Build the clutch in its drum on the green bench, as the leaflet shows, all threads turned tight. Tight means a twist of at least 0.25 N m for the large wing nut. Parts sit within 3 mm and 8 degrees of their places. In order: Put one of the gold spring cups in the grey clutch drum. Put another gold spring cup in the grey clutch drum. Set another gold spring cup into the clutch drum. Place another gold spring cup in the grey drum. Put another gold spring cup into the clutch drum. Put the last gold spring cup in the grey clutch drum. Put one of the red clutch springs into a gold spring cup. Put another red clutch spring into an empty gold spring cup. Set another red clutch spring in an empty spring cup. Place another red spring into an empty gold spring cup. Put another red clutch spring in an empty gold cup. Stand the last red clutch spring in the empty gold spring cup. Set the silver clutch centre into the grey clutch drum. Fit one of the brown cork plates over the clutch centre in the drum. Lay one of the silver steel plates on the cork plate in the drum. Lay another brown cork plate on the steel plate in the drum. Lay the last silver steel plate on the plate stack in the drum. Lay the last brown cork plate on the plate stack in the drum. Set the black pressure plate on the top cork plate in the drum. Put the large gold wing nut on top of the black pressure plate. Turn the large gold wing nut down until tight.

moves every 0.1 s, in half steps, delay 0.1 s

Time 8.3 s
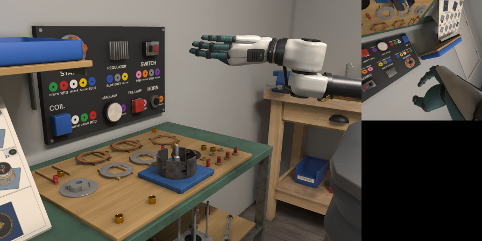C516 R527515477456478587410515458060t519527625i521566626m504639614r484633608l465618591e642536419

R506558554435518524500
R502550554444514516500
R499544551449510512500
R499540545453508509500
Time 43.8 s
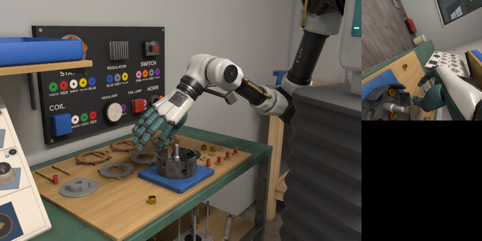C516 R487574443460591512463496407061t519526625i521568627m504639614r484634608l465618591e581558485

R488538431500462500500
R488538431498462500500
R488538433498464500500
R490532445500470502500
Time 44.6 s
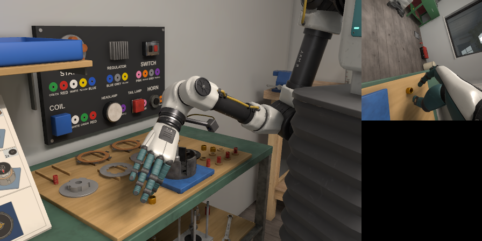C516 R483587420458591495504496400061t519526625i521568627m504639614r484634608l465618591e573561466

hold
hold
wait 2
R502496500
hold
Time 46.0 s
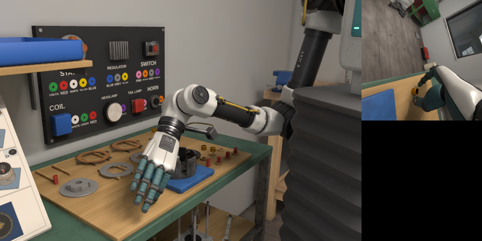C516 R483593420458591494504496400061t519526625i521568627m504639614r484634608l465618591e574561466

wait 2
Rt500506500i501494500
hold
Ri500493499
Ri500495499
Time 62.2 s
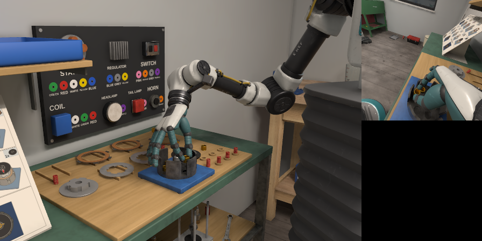C516 R501584451530592475435500424053t520530625i519558626m504639614r484634608l465618591e576552506

R502512498
R502502500
hold
hold
R502500500498500502500
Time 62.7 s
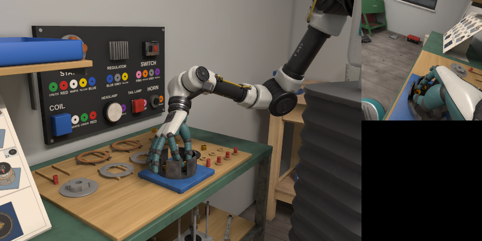C516 R501586451530592475435500424053t520530625i519558626m504639614r484634608l465618591e577553506

R502504500495500505500
R502508500493500505500
R502508502493500505500
R502510500
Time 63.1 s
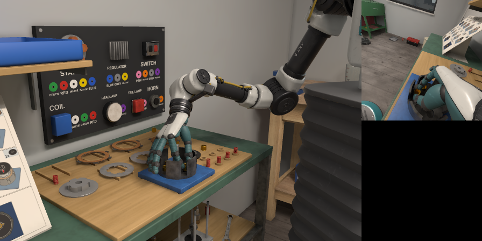C516 R501587452527592471436494424053t520530625i519558626m504639614r484634608l465618591e579552508

R502512500
hold
R502500498
Rt499503500
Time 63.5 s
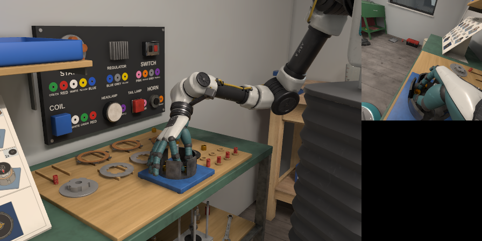C516 R502589452526592470436494424053t520530625i519558626m504639614r484634608l465618591e579552508

Rt499505500
Rt498497500i500504500
R502502498t497494500i499504500
Rt497492499i499504500
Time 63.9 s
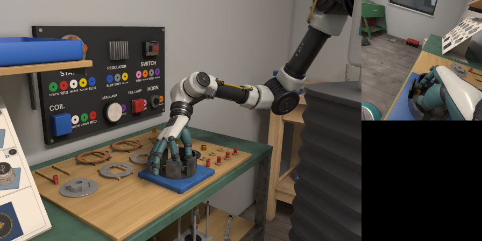C516 R502589452526592470436494424055t520529625i519561626m504639614r484634608l465618591e579552508

Rt497492499i499504500
Rt497491499
Rt498492500i500502500
Rt499496502i501502501
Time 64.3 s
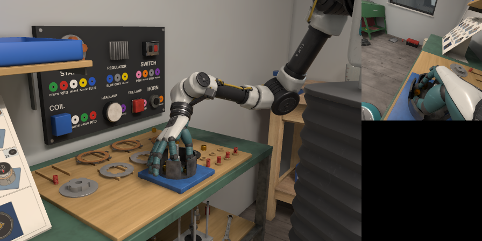C516 R502589452526592470436494424063t518523623i518564626m504639614r484634608l465618591e579552508

Rt501505502i502502501
Rt501504502i502502501
Rt501504502i500499500
Rt501507500
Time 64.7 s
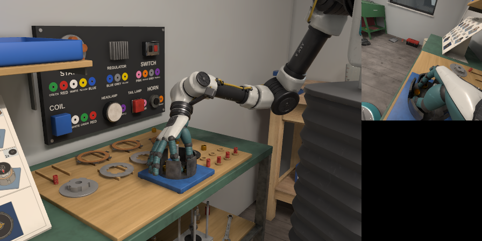C516 R501589452526592470436494424061t520526626i520566627m504639614r484634608l465618591e579552508

Rt500508498
Rt497499499
Rt495493500
R502498498t494493500
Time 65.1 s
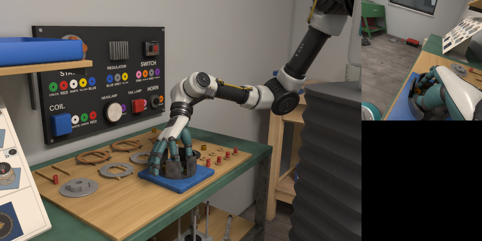C516 R502589452526592470436494424057t521530625i519565627m504639614r484634608l465618591e579552508

R502482500t494493499
R502460500t495493499
R500434498t501499500
R499418496t504503501i501502500
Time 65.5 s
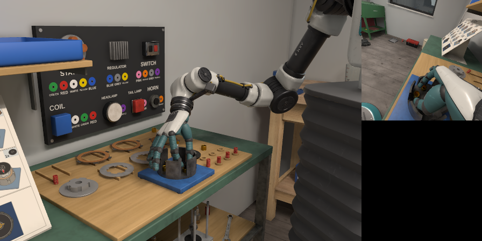C516 R502581452526592470436494424064t515522624i519565627m504639614r484634608l465618591e578551511

R502426498
R502444498i501502500
R502470498t501502500
R501488496
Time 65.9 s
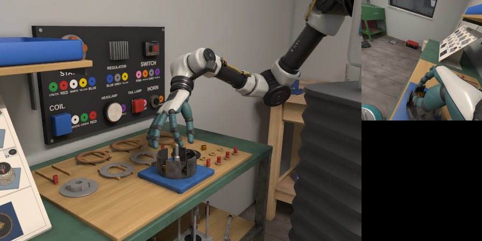C516 R502570452526592470436494424062t519526625i520567627m504639614r484634608l465618591e575547516

hold
hold
R500498498
B499501509
B496503524
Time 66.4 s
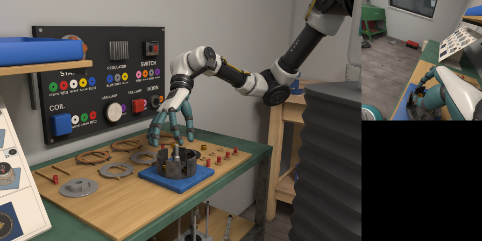C516 R502570451527592470436494423061t519527625i520567627m504639614r484634608l465618591e574547515

B494506541
B492508554
B491509562
B491508562
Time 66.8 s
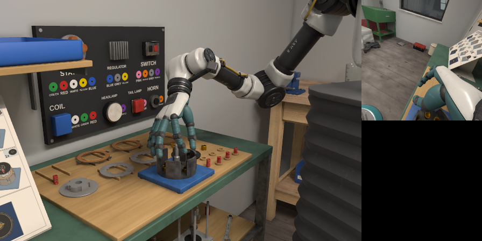C516 R505570430531592475449494414061t519527625i520567627m504639614r484634608l465618591e566547505

B493507555
B494506545
B496504529
B498502512
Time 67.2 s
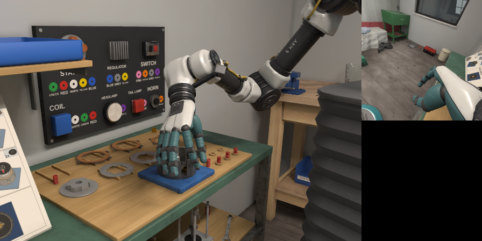C516 R510570413534592479461494408061t519527625i520567627m504639614r484634608l465618591e560547496

hold
hold
hold
hold
